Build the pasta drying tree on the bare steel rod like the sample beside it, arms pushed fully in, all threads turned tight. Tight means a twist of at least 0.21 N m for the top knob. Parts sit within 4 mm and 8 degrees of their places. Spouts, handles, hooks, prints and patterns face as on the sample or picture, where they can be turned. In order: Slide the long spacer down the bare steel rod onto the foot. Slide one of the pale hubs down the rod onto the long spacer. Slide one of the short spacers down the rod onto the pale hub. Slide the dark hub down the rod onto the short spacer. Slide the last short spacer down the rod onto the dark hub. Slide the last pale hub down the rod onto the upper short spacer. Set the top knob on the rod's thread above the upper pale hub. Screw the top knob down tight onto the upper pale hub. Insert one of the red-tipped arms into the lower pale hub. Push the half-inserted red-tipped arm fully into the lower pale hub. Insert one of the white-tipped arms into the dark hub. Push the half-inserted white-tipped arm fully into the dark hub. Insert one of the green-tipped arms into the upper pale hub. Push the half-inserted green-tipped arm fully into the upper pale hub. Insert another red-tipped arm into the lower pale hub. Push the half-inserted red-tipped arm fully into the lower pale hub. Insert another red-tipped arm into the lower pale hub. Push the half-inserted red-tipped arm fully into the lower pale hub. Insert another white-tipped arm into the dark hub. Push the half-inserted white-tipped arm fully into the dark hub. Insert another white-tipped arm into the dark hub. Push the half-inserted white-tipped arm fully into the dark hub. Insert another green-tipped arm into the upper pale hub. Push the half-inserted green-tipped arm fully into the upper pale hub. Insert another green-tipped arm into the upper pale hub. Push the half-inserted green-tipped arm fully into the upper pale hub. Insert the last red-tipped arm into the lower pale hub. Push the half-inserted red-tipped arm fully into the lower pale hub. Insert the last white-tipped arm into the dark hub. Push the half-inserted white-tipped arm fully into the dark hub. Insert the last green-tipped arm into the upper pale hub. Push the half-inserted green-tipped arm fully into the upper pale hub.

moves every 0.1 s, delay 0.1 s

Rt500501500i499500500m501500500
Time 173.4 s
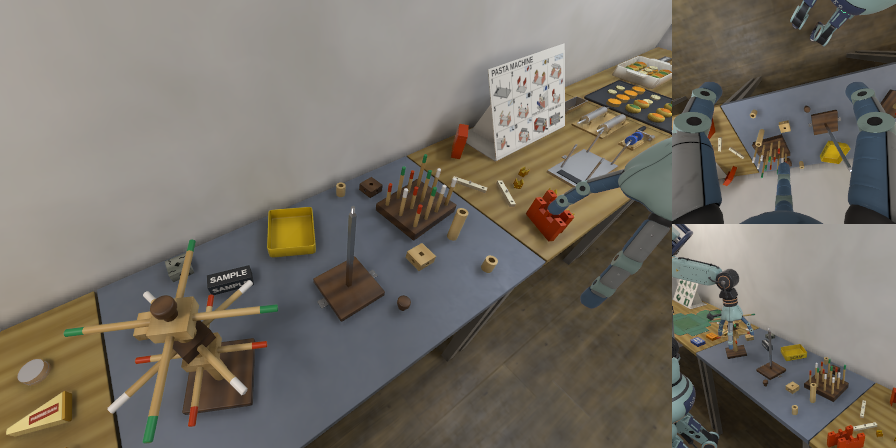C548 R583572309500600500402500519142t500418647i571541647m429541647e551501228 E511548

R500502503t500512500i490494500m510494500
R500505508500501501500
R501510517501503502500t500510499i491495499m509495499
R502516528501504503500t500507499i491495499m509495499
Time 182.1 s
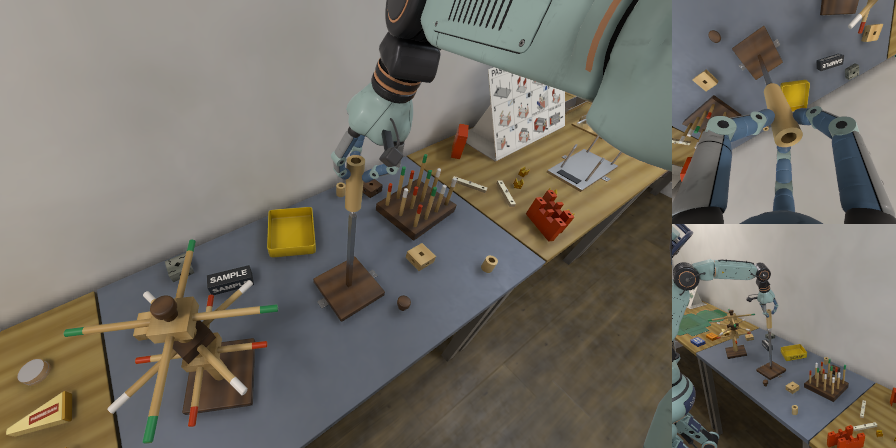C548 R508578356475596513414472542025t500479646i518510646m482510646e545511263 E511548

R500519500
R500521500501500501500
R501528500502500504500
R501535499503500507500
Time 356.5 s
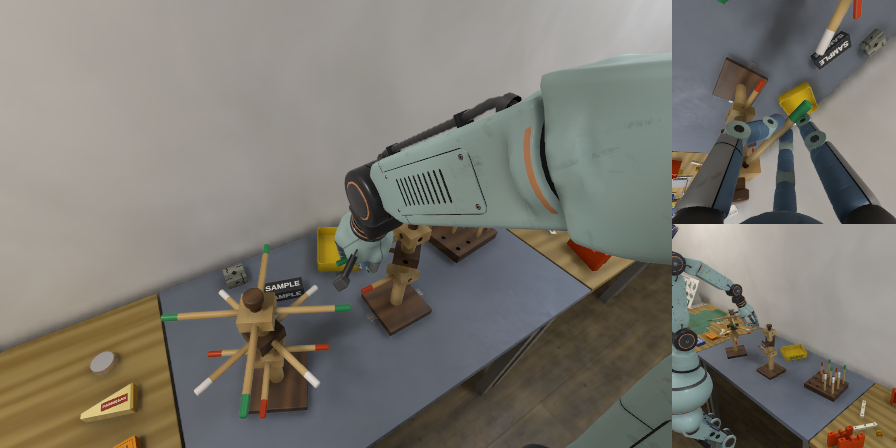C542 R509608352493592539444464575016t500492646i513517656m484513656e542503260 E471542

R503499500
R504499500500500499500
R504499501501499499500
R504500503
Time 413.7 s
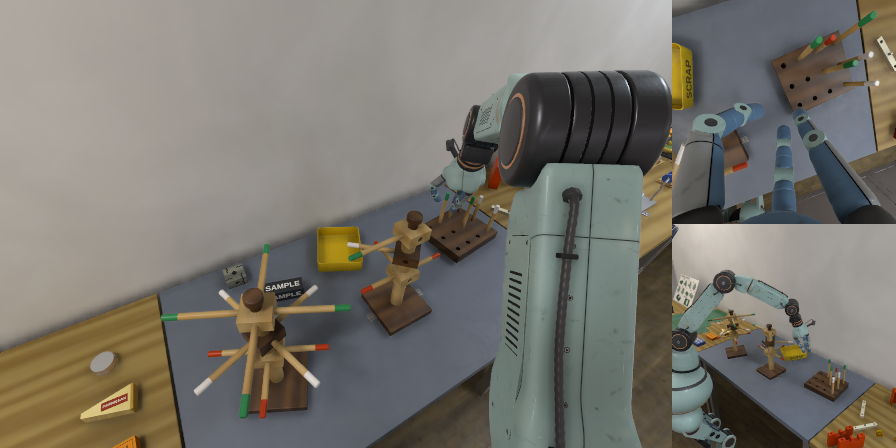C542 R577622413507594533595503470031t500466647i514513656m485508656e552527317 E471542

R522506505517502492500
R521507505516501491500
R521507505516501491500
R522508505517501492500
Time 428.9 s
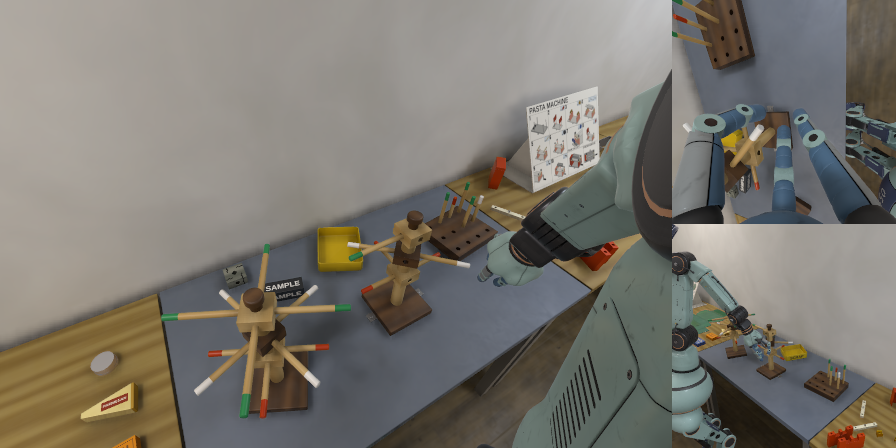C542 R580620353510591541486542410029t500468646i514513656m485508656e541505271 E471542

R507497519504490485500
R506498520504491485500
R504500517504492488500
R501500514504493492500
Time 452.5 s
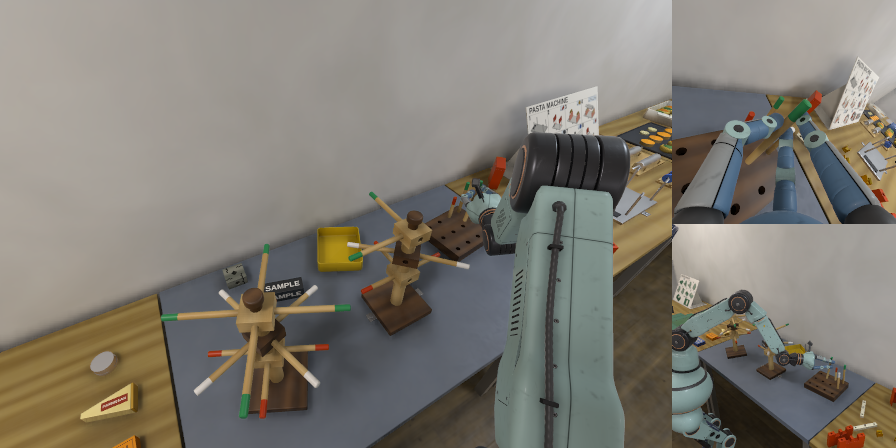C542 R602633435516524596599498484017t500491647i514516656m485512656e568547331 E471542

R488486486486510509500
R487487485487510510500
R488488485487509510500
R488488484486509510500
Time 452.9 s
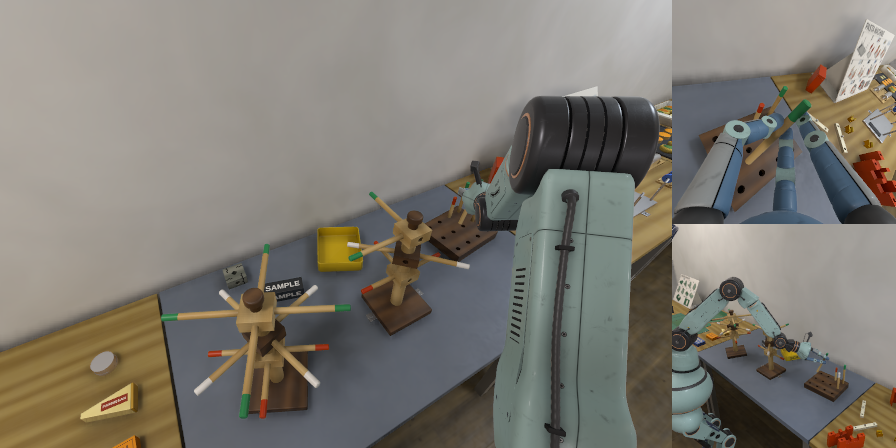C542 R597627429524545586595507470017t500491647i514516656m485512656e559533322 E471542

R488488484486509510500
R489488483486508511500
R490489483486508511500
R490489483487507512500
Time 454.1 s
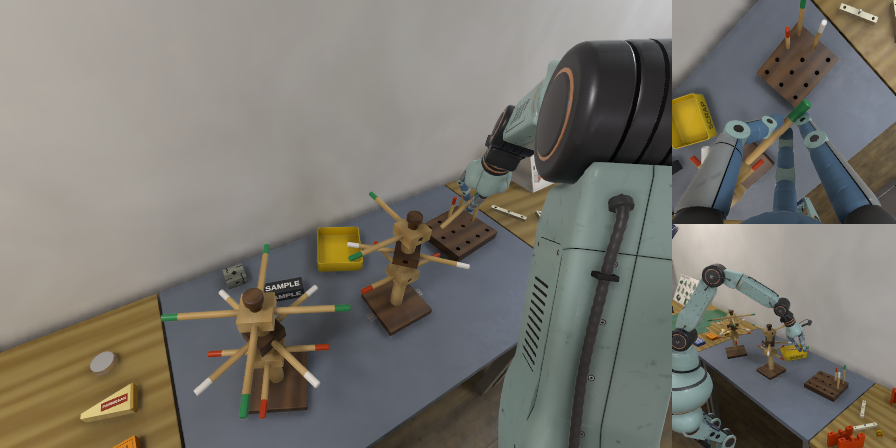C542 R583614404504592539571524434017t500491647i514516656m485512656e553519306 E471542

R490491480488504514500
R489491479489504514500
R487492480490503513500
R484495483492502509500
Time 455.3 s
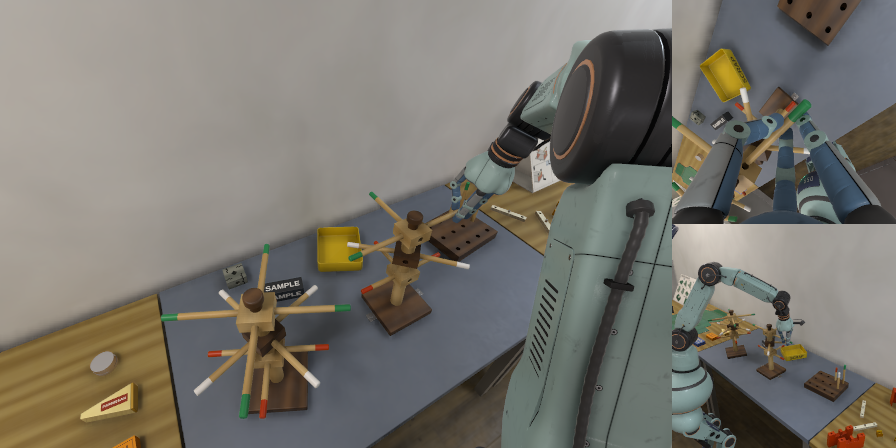C542 R570608388478596516558526422017t500491647i514516656m485512656e553517302 E471542

R499499498
R497498497499501501500
R496499497499501501500
R497501497
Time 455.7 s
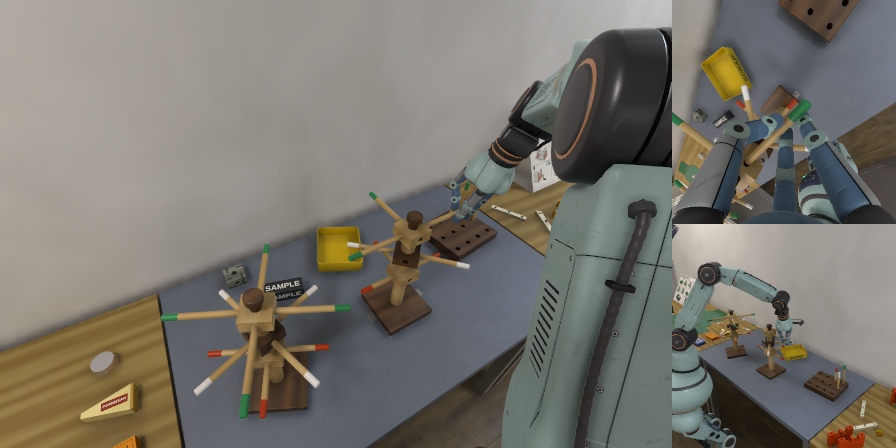C542 R569608387477596515556526422017t500491647i514516656m485512656e553516302 E471542

R497501498
R496501497
R496500496
R497500495
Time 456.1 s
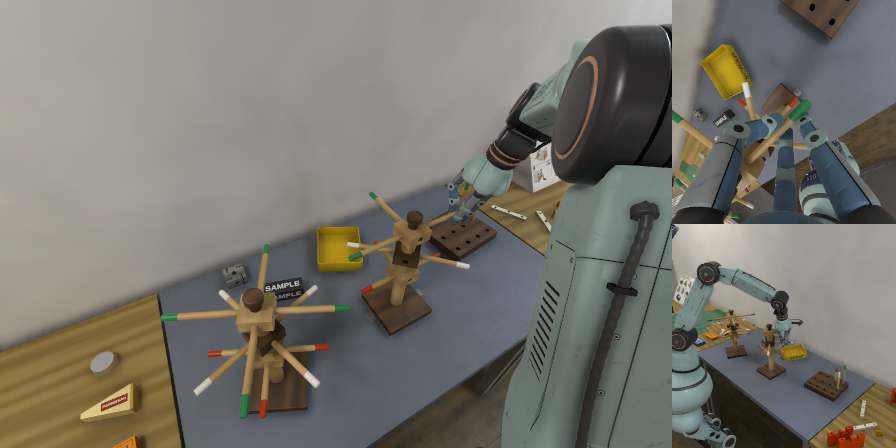C542 R568608386476596515556526422017t500491647i515516656m485512656e552516301 E471542

R497500494
hold
hold
R499501499
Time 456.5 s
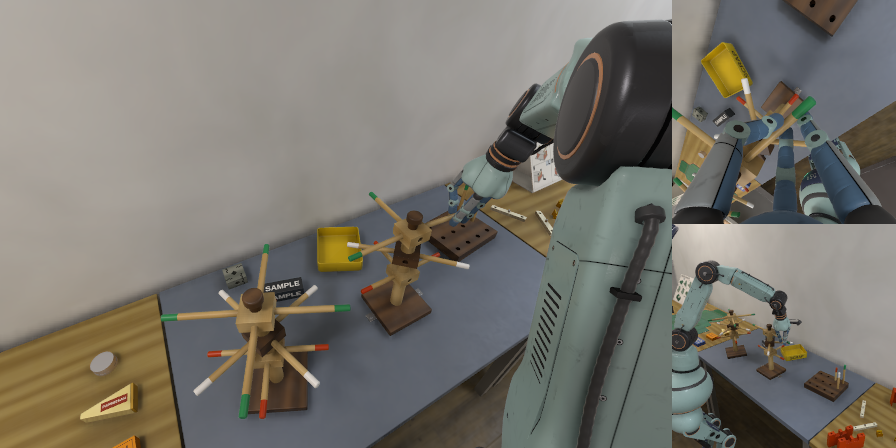C542 R567608384476596515556526422017t500491647i515517657m486512656e552515299 E471542

hold
Rt500495499
hold
Rt500495499
Rt500495499m500498500
Rt500495499
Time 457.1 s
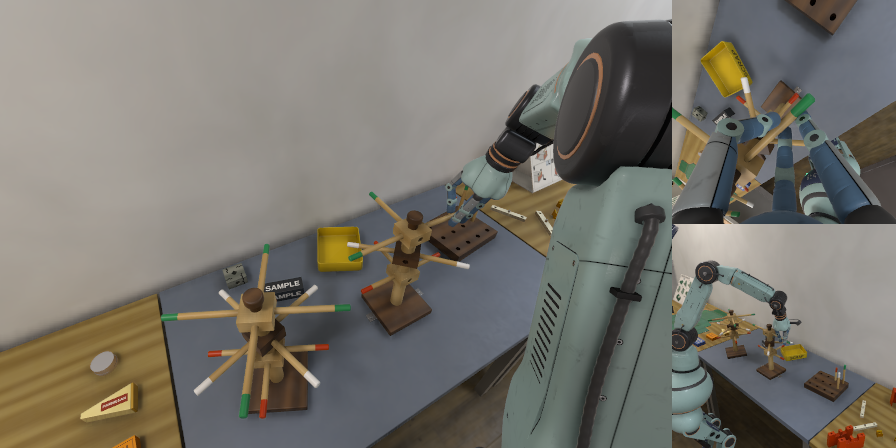C542 R567608384476596515556526422019t500486646i515514656m485510656e552515300 E471542

Rt500493500
Rt500490501
Rt500489502
Rt500491501
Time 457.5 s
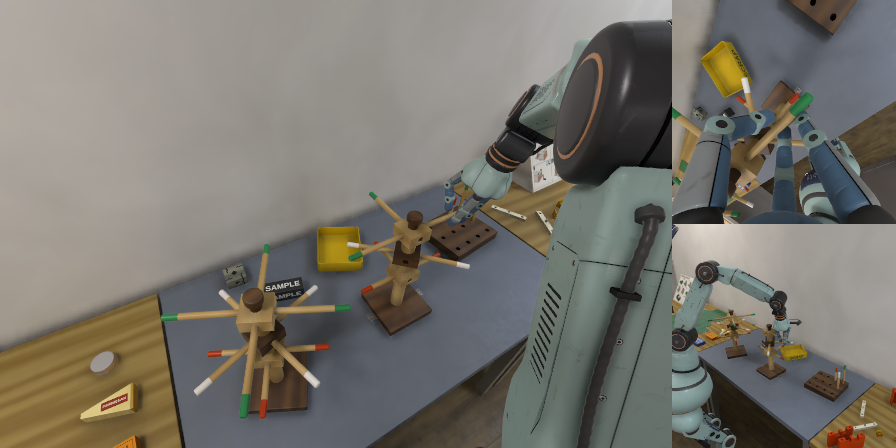C542 R567608384476596515556526422023t500478645i515513656m485509656e552515300 E471542

hold
Rt500498500
Rt500501500
Rt500503499
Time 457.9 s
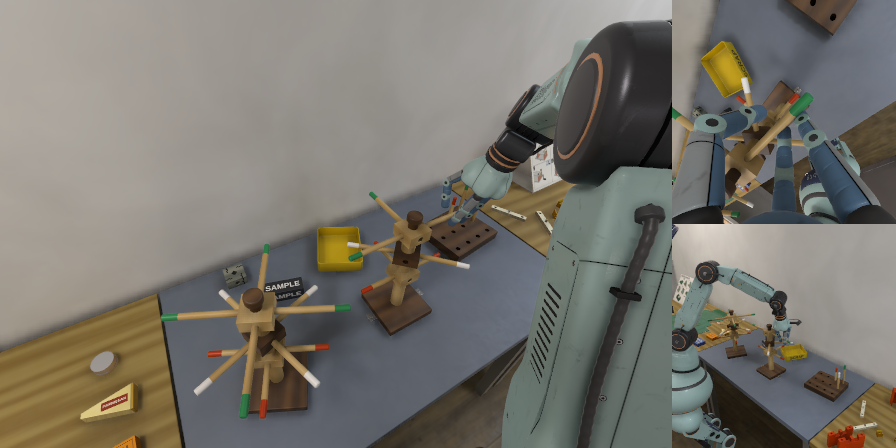C542 R567608384476596515556526422029t500469647i514513656m485509656e552515300 E471542

Rt500501500
R501500499
R504501499t500499500
R515501505t500499500
R525501511t500499500
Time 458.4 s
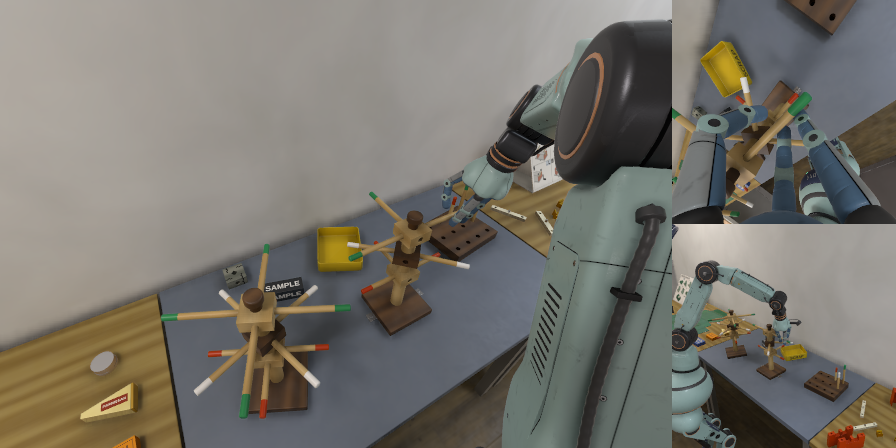C542 R568608384476596515556526422028t500470646i514513656m485509656e552515300 E471542

R530501515t500499500
R529501515
R517501509t500499500
R505501503
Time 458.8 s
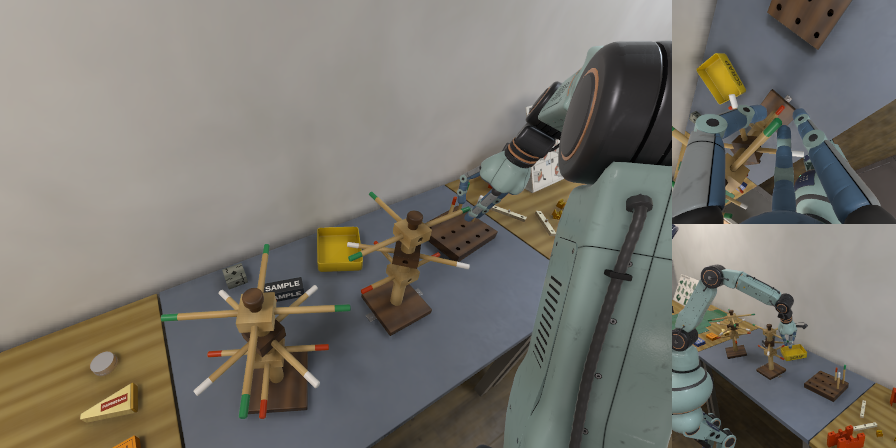C542 R580609389476596515556526422029t500469646i514513656m485509656e558520306 E471542

R500500500
hold
hold
R501501497500502501500
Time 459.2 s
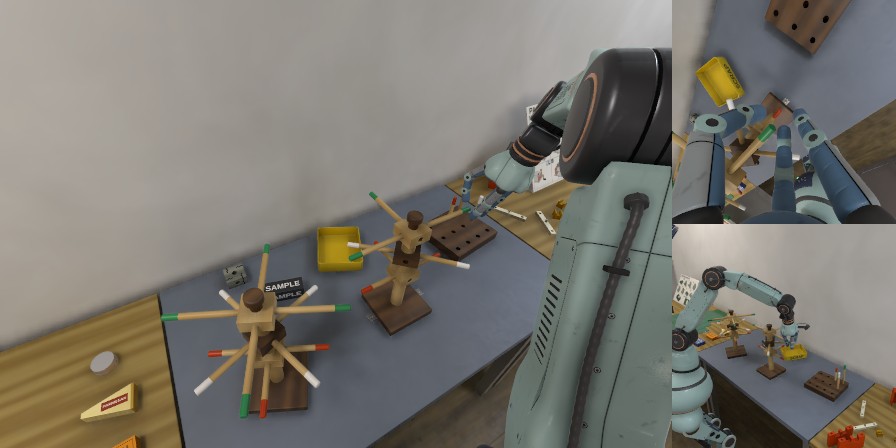C542 R581609390476596515556526422029t500469646i514513656m485509656e559520307 E471542

R502502494499504501500
R504503490498507501500
R504503488498509501500
R502503489498507501500
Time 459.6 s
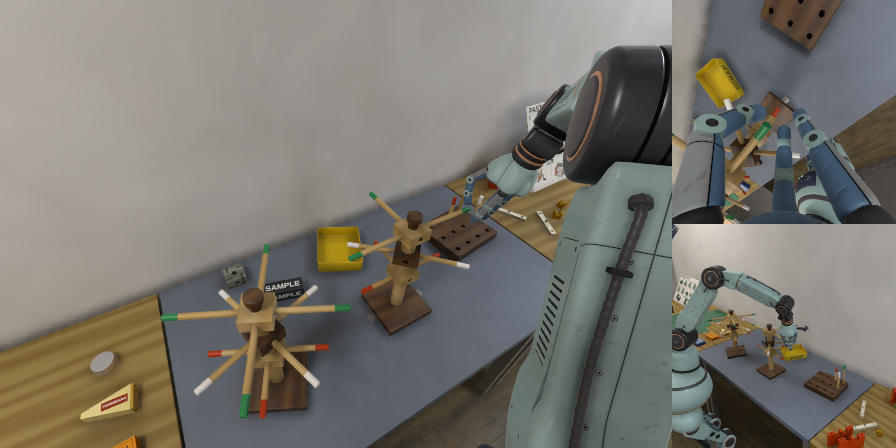C542 R582610388476596515551526418029t500469646i514513656m485509656e559520305 E471542

R498502491499504500500
R494500494
R491498495
R490499495
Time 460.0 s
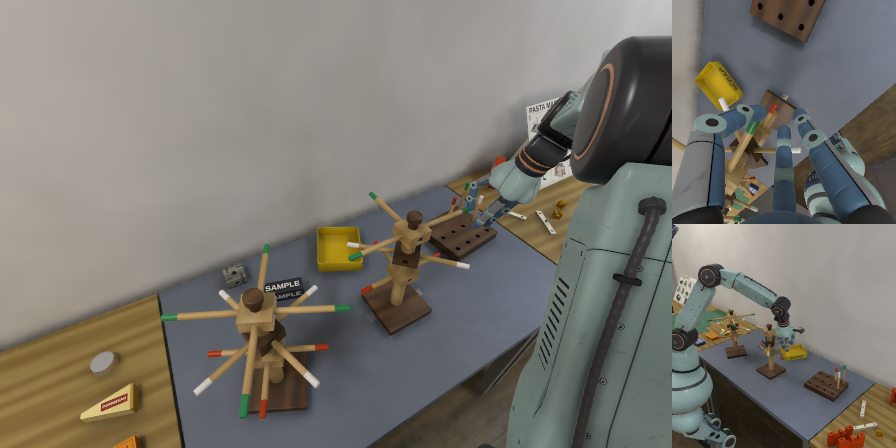C542 R582610384477596516545525414029t500469646i514513656m485509656e558518303 E471542

R488499494499499501500
hold
hold
hold
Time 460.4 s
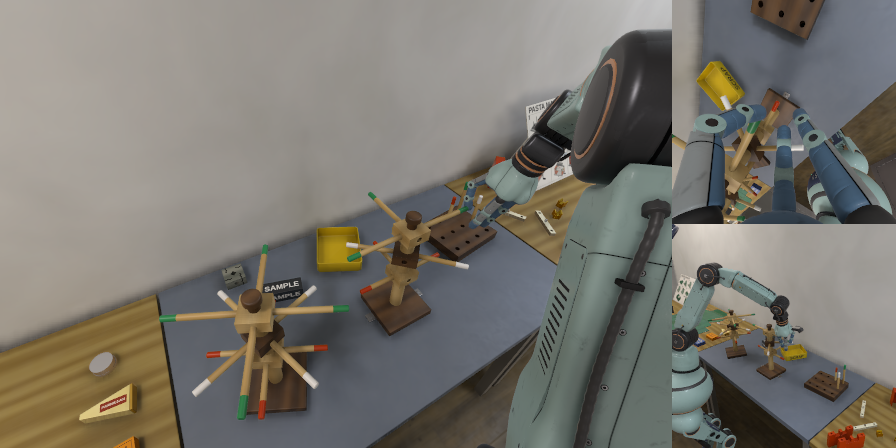C542 R579610383476596516543525413029t500468646i514513656m485509656e556517301 E471542

hold
R490501495
R487501494
R486500494
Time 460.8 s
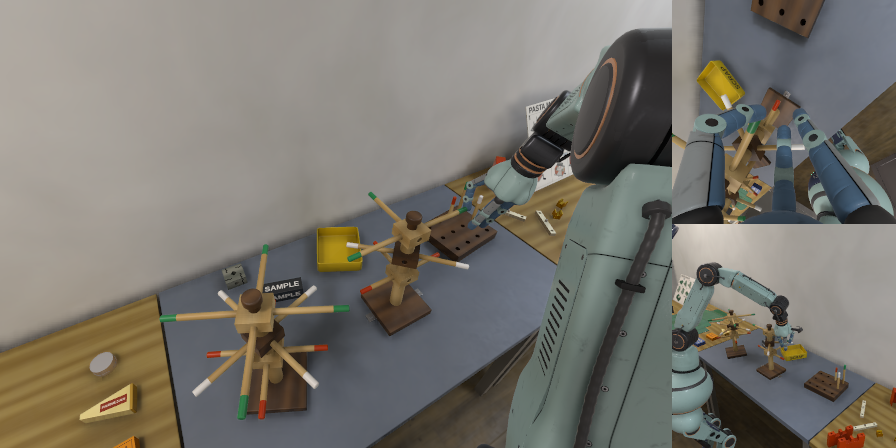C542 R578610382476596516543525413029t500468646i514513656m485509656e556516300 E471542

R486500494
R489501495
hold
hold
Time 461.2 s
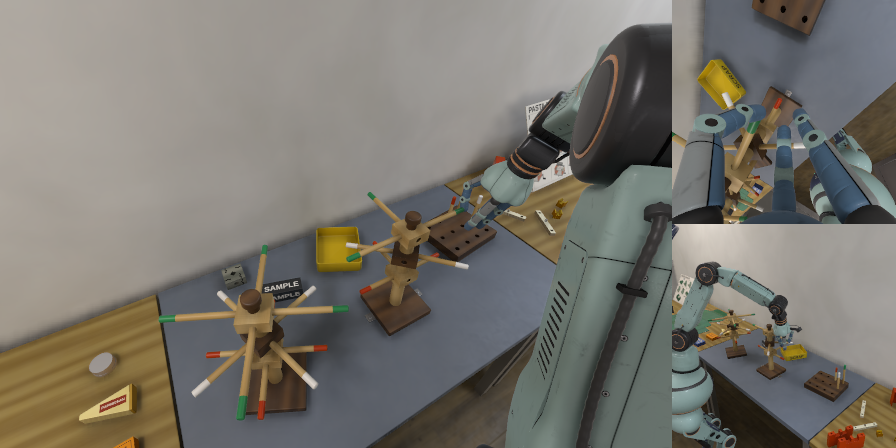C542 R577610381477596516542525413029t500468646i514513656m485509656e554516299 E471542

R495501497
R502500499
R508495502500497500500
R514491505501498499500
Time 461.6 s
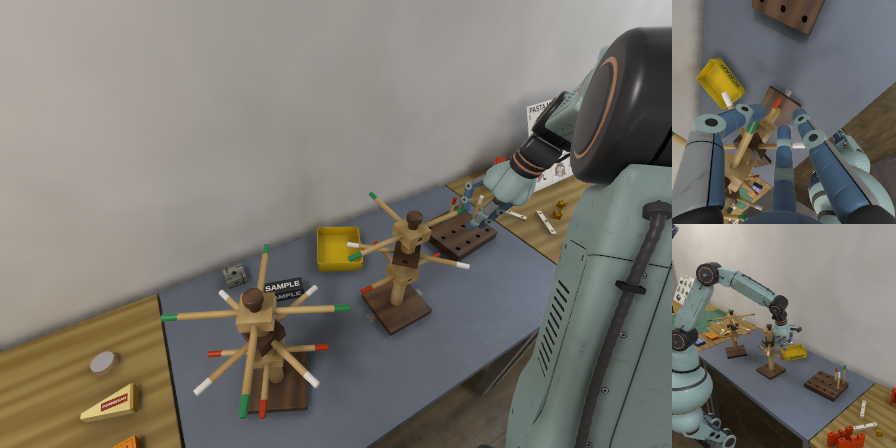C542 R579610382476596516543525413029t500468646i514513656m485509656e556516300 E471542

R517489508502498496500
R514490510504497493500
R510494513507497489500
R507498515509496486500
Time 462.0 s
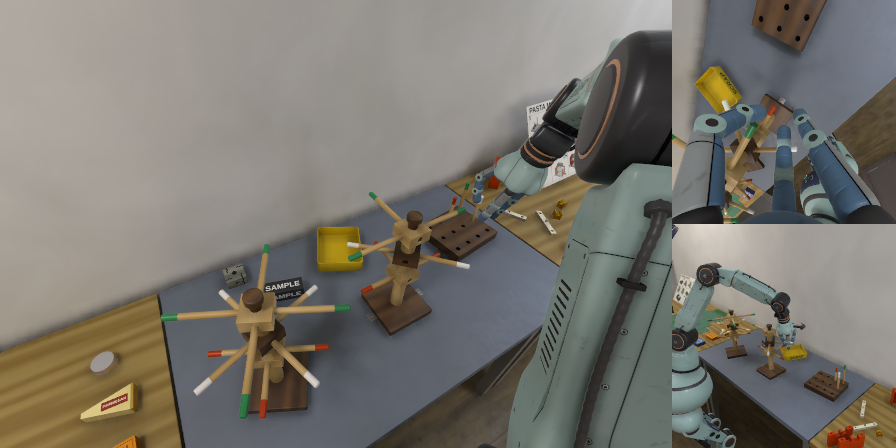C542 R585606386483597519548525416029t500468646i514513656m485509656e557517301 E471542

R506502517509495485500
R505505517509496485500
R505506518510496484500
R504506518510495484500
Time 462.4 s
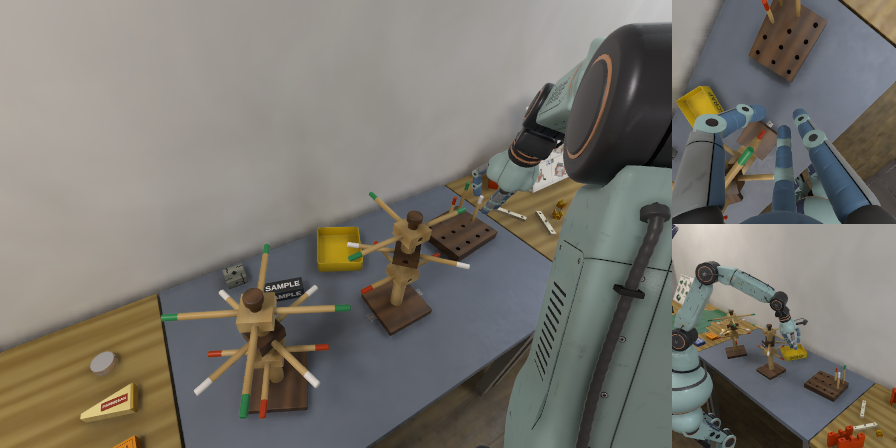C542 R588607393502595532559524423029t500468646i514513656m485509656e554515300 E471542

R504508518510494485500
R504509518510494486500
R505510517511494486500
R505510517511493486500
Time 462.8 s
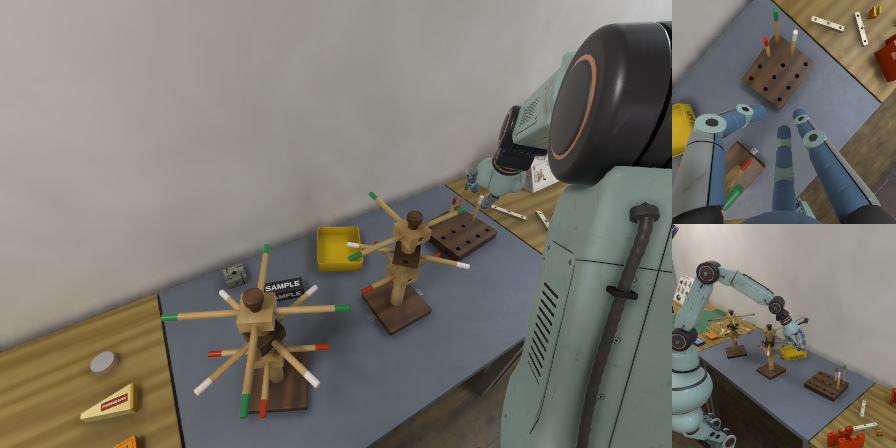C542 R591610402519587546570521432029t500468646i514513656m485509656e551515300 E471542

R506510517511492487500
R507511518511492488500
R506512518512490489500
R505512518512489490500
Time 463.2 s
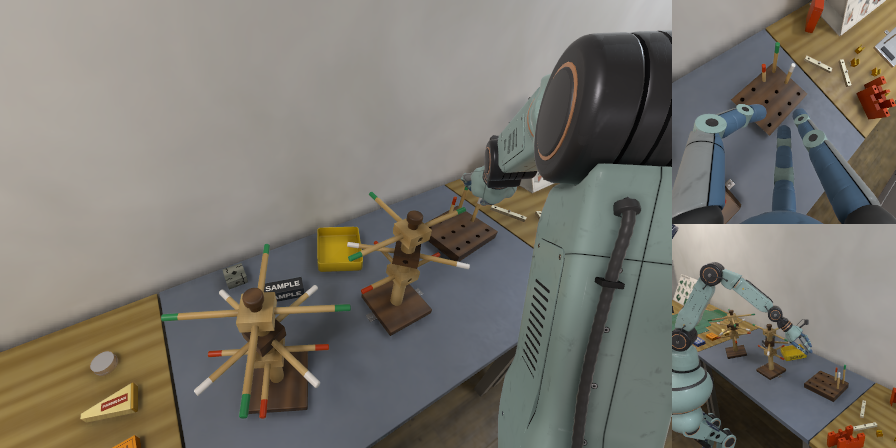C542 R594614410528573562581516444029t500468646i514513656m485509656e551517304 E471542

R509511516511489491500
R510511516511488492500
R508512516511486493500
R507513516511486494500
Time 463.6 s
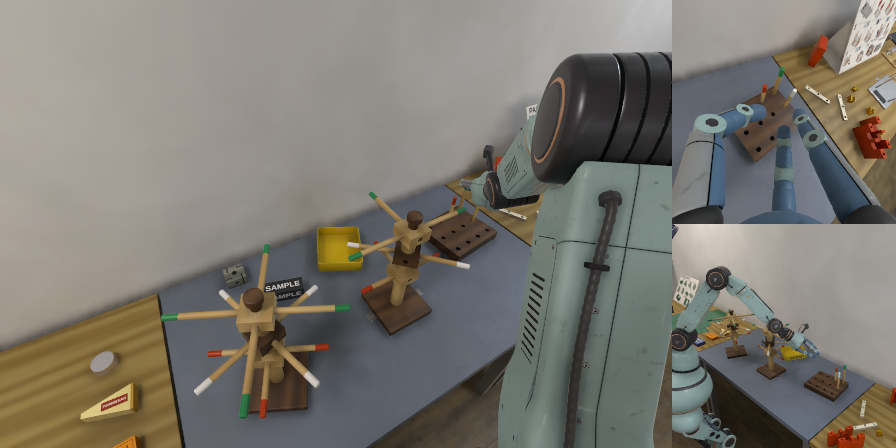C542 R597619418523558578592513463029t500468646i514513656m485509656e555522310 E471542

R507513515511486495500
R507513514511485495500
R507513514510485496500
R506513514510485496500
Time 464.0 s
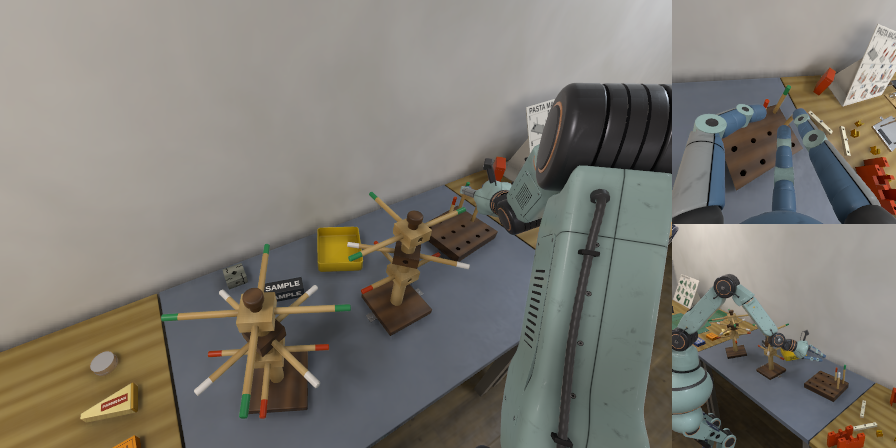C542 R599624425509544589598510485029t500468646i514513656m485509656e563530318 E471542

R506514514510484496500
R506514513510484497500
R505515513510484497500
R505515512510485497500
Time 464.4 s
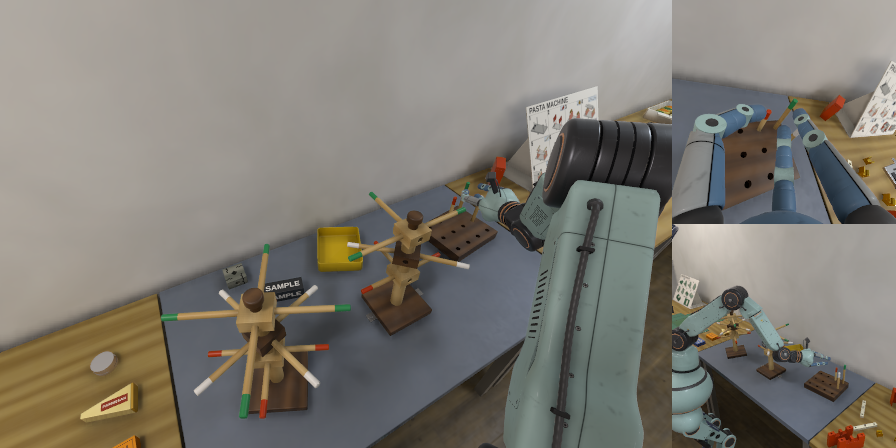C542 R601630431489531594599505510029t500468646i514513656m485509656e573542325 E471542

R504516513510485497500
R503517513510485497500
R502518514509485497500
R501519514508487497500
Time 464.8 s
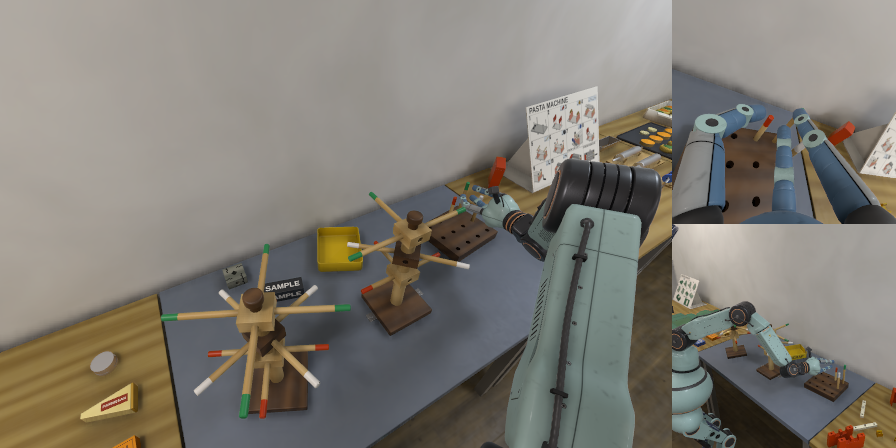C542 R602637436468518593595497533029t500468646i514513656m485509656e584558331 E471542

R498519513506491498500
R496518511504495499500
R496513509
R497507506
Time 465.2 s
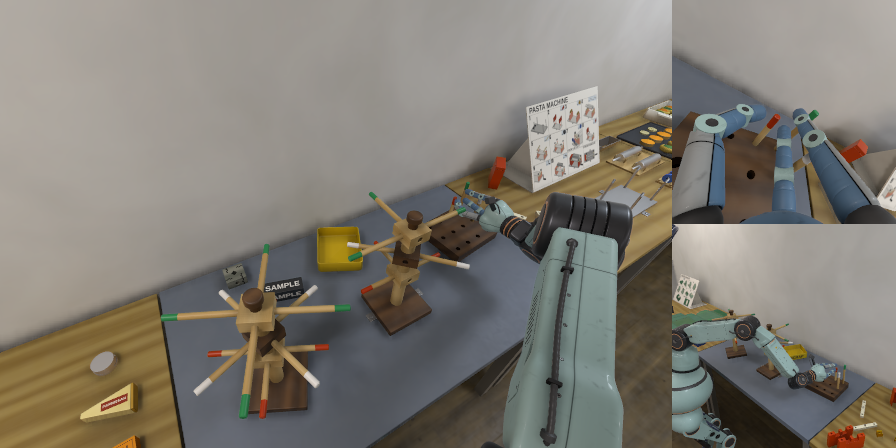C542 R600644441458513590590492543029t500468646i514513656m485509656e589575335 E471542

R499503503500500500500
hold
hold
R500499500
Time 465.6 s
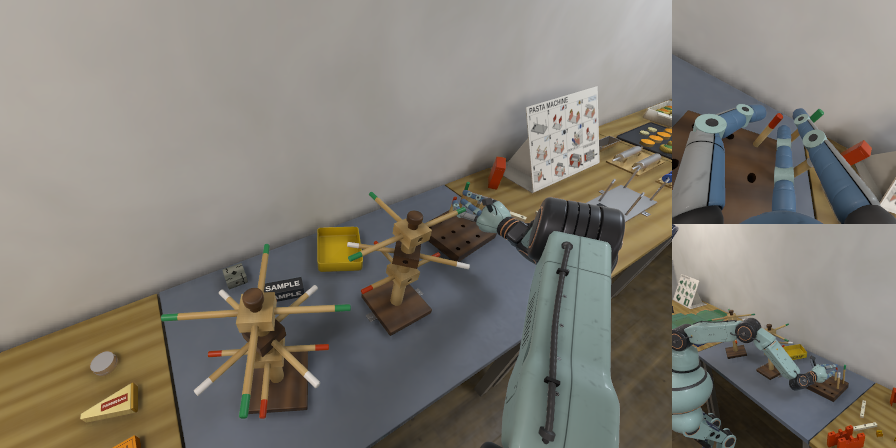C542 R600646443458512590590492544029t500468646i514513656m485509656e589578336 E471542

hold
hold
R500504502
R500508506
R499513510
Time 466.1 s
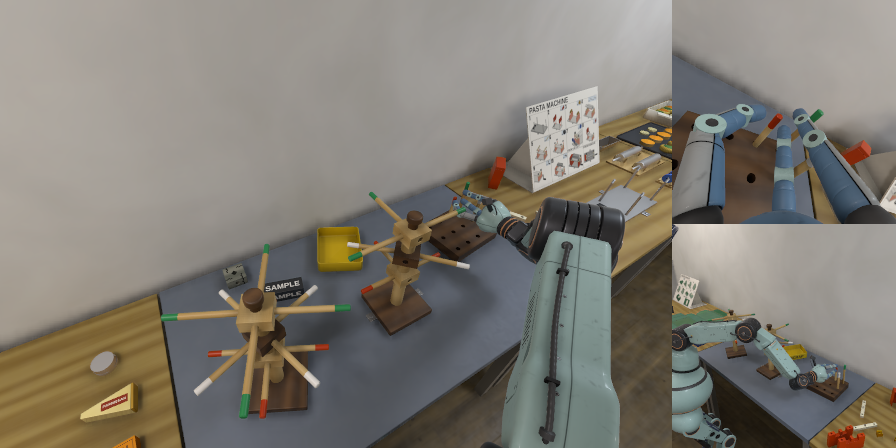C542 R600646443458512590590492543029t500468646i514513656m485509656e589578336 E471542

R498516512
R495516512
R493513510
R494508507
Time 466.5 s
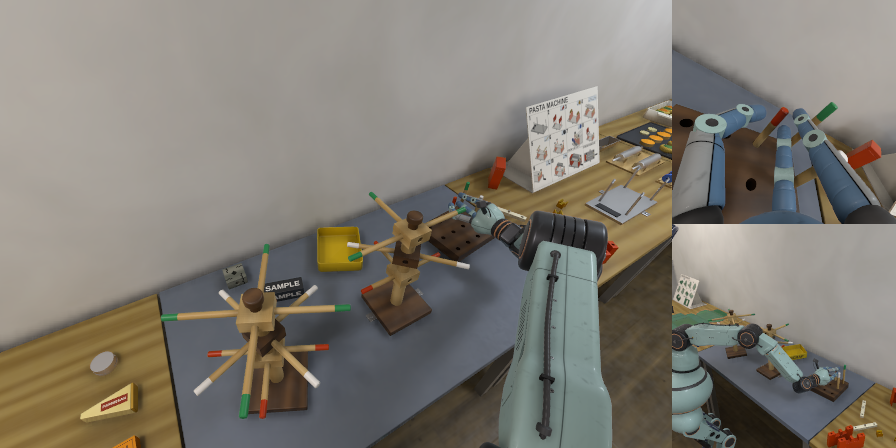C542 R599652448457512590590492544029t500468646i514513656m485509656e588587337 E471542

R496505505
hold
hold
hold
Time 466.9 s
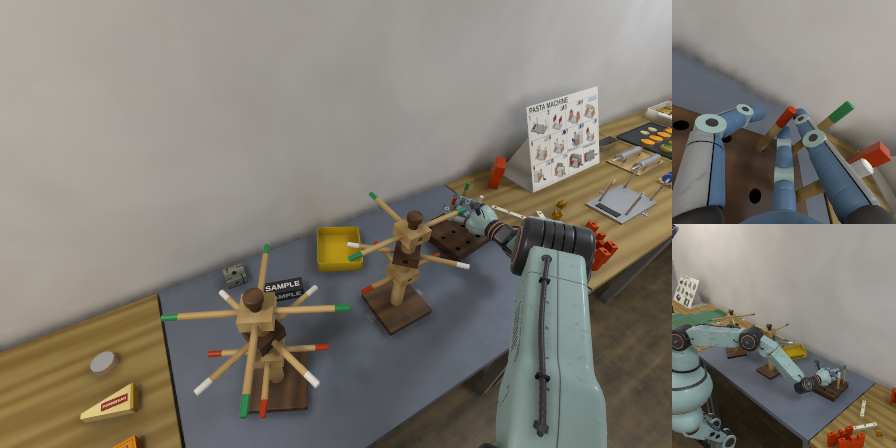C542 R597655450458512590590492543029t500468646i514513656m485509656e587590338 E471542

hold
hold
hold
Rt500494499
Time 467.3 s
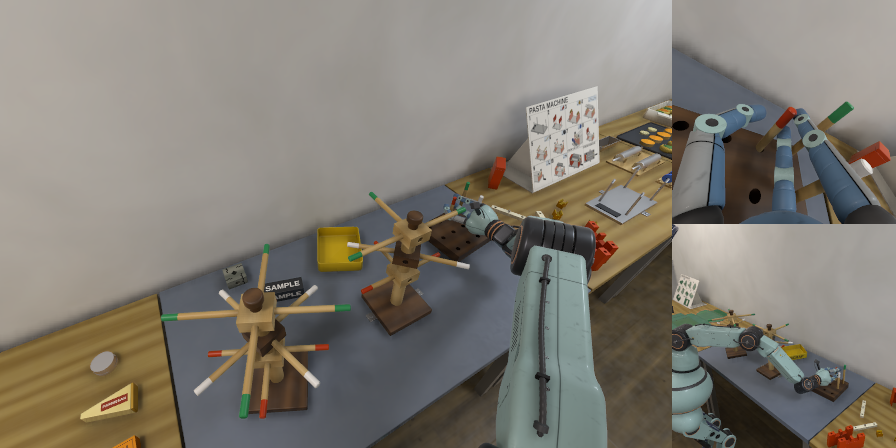C542 R597655450458512590590492543029t500468646i514513656m485509656e587590338 E471542

Rt500504498
Rt500507501
Rt500506502
Rt500506502
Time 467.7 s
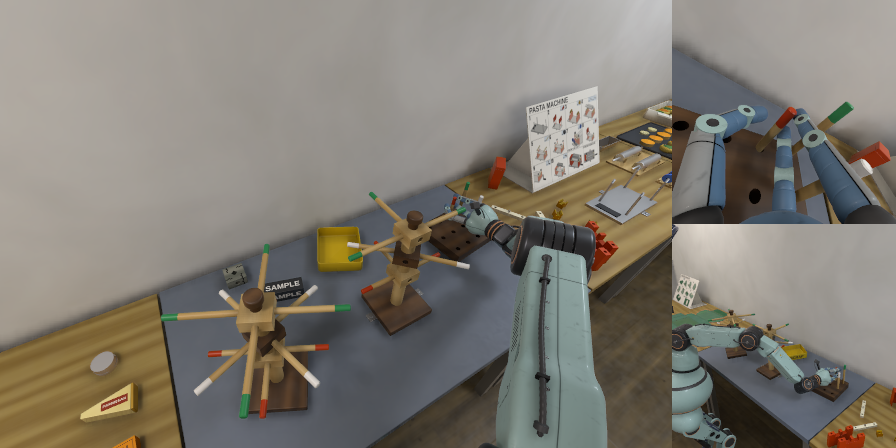C542 R597655450458512590590492543027t500472646i514513656m485509656e587590338 E471542

Rt500508500
Rt500509499
Rt500509499
Rt500509499
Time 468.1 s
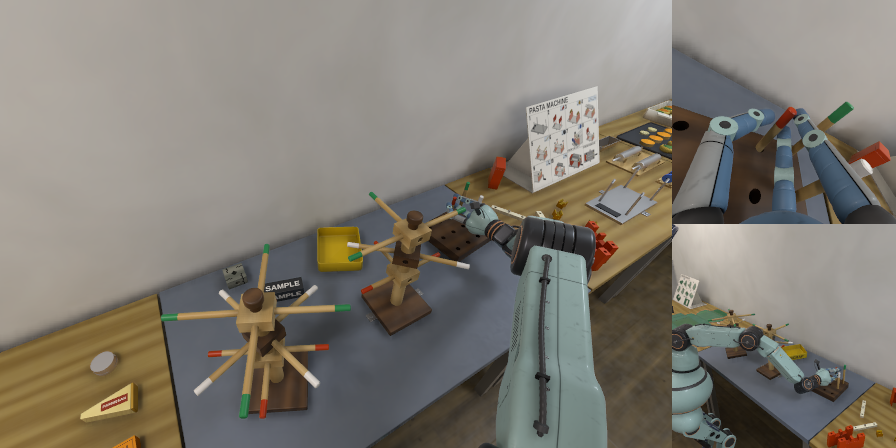C542 R597655450458512590590492543021t500481647i514513656m485509656e587590338 E471542

Rt500509499
Rt500508499
Rt500506500
R500499500t500507499
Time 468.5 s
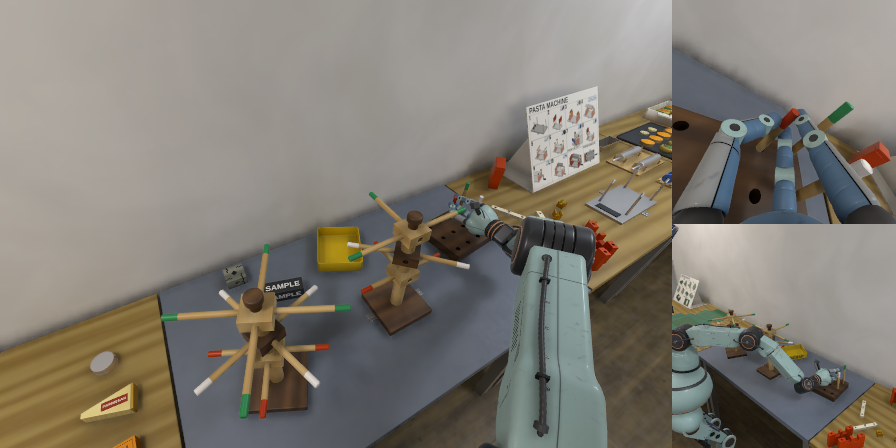C542 R597655450458512590590492543017t500488647i514514656m485510656e587590338 E471542

R500494500t500508498
R500487500t500508497
R500477499501499499500t500507496
R500471498501498498500t500505496
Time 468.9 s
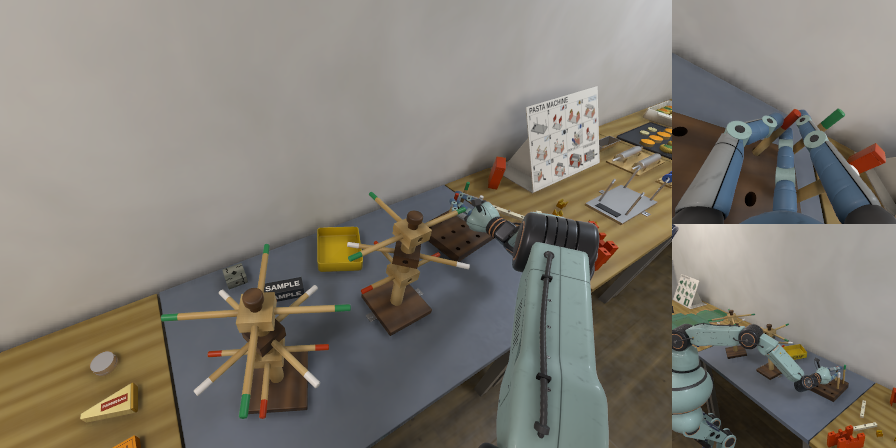C542 R597651450458512590590492543017t500491648i514516656m485512656e587588338 E471542

R499473492502496496500
R497478486504492493500
R496484480505489490500
R496489476506488488500
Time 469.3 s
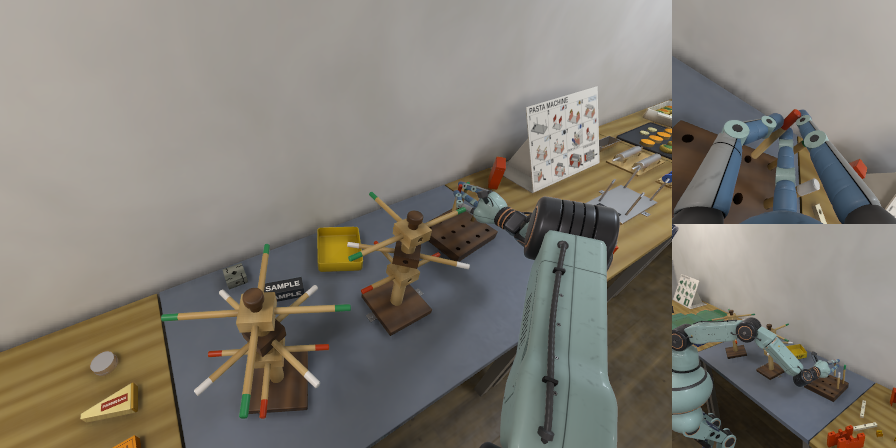C542 R596640446451512586585482550017t500491646i514516656m485512656e587578336 E471542

R496492474507487487500
R496494474506487487500
R495497474506487488500
R495497473506487488500
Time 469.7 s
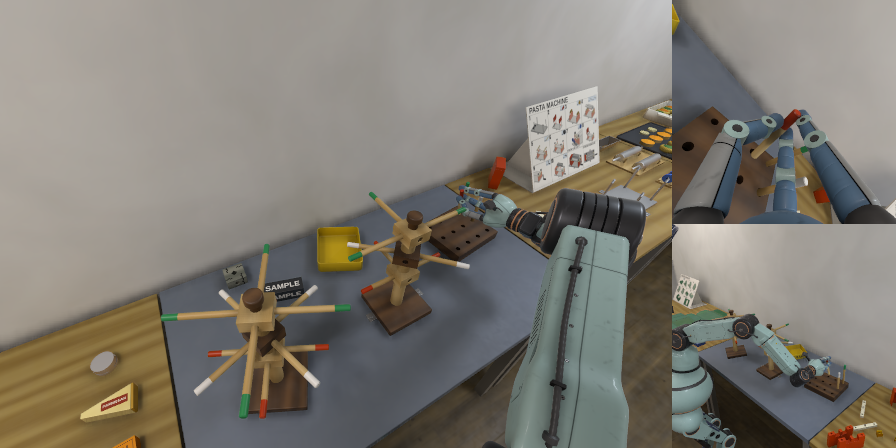C542 R594637434439515578569462562017t500491646i514516656m485512656e590572333 E471542

R495499472506486488500
R495499472506486488500
R495500472507487487500
R495500472507487487500
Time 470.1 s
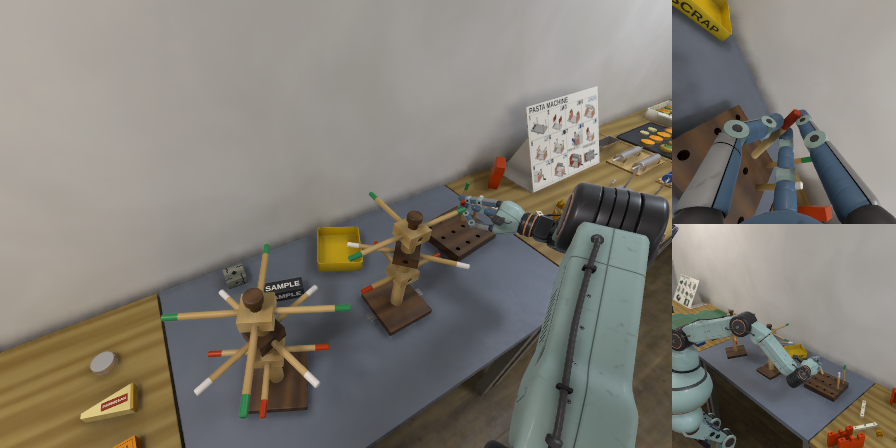C542 R591636421428520566548445569017t500491646i514516656m485512656e592568330 E471542

R495500472506486488500
R495501471506486488500
R495501471506487488500
R494501472506486488500
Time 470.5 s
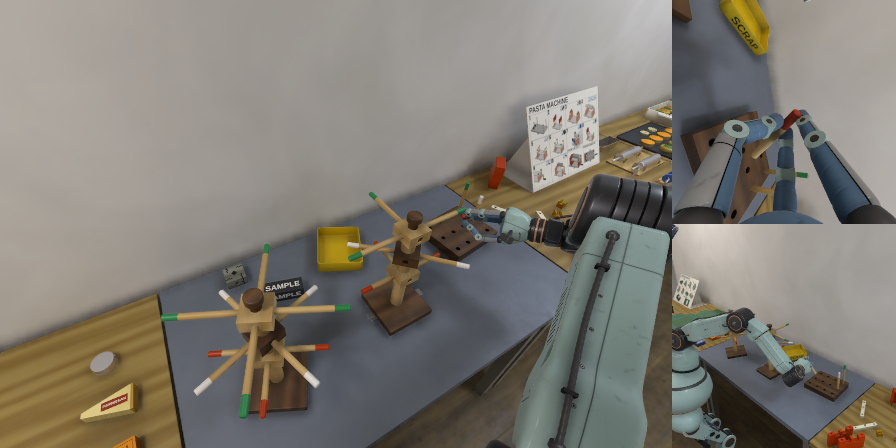C542 R589637408421529554522432569017t500491646i514516656m485512656e593562327 E471542

R494502472506486488500
R495502471506486488500
R495501472506487488500
R495501472506487488500
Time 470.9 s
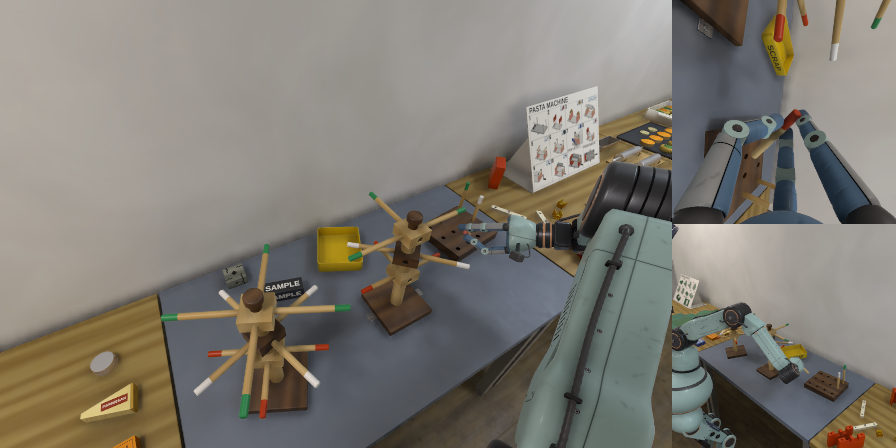C542 R586638396417539541496424564017t500491646i514516656m485512656e592556324 E471542

R494502472506486488500
R494502472506486488500
R494502472506486488500
R494502472506486488500
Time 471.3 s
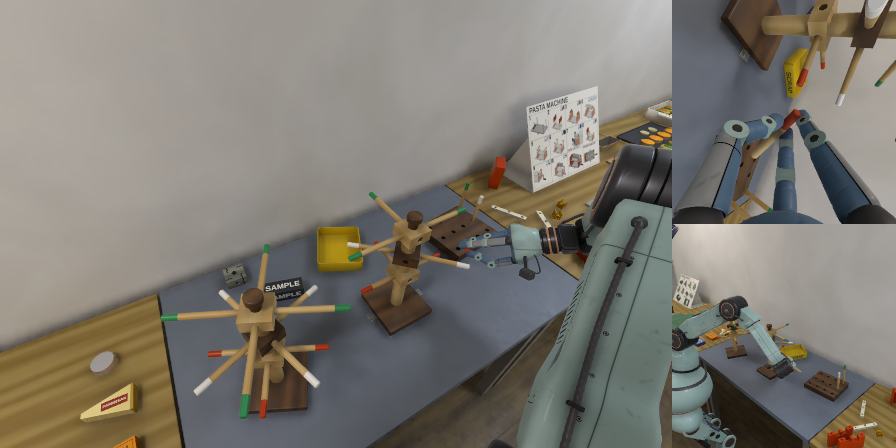C542 R584639383418550529470421553017t500491646i514516656m485512656e590548321 E471542

R494502473505486488500
R494501473505486488500
R493501474506486488500
R493502474506486489500
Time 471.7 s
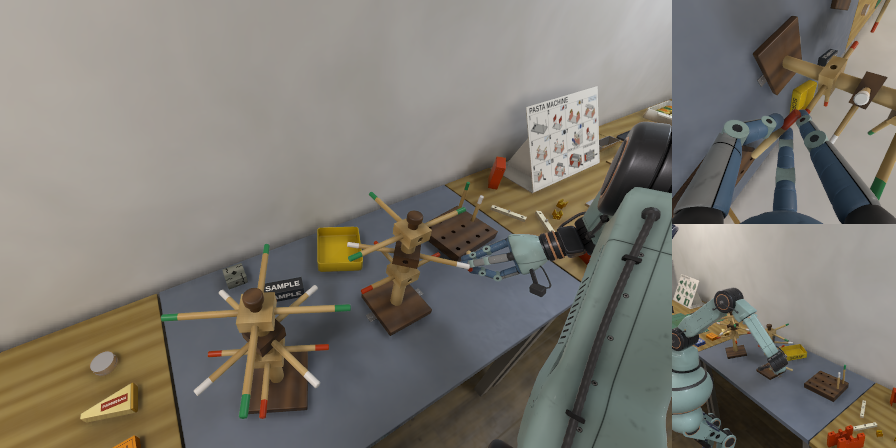C542 R581640371424562517447424538017t500491646i514516656m485512656e585540317 E471542

R493502475505486489500
R493502475505486488500
R492501476506486488500
R491501477506486488500
